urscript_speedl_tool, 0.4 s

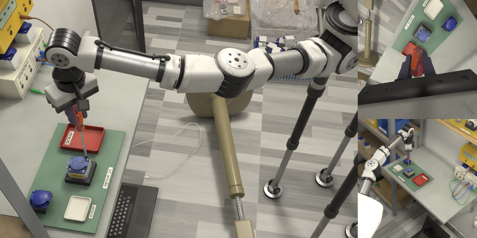R -248 807 634, -6 100 0, -75 -5 -66, 22. Base. Camera 1066, 0 79 61, 100 0 0

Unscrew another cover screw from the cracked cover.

speedl(in_tool([0.001, 0.001, 0.000, -0.01, 0.00, -1.96]), a=5)
rq_move(255)
set_base([0.000, 0.000, 0.000])
